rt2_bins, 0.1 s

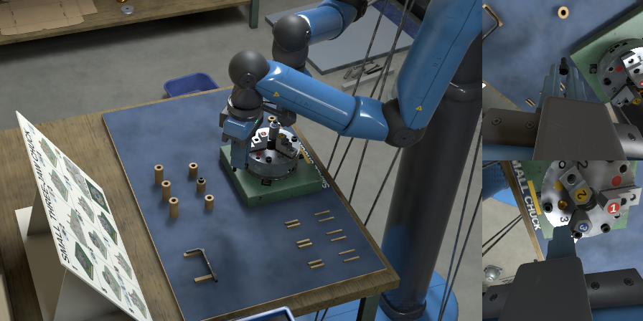R 271 -51 144, 0 0 -100, 100 3 0, 0. L 422 70 166, 3 -2 -100, -70 -71 -1, 11. Base. Camera 892 1208 1250, -29 -69 -66, -93 35 4

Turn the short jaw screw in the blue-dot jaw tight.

0 133 126 129 129 127 111 254 128 128 128 128 128 128 255 128 128 128
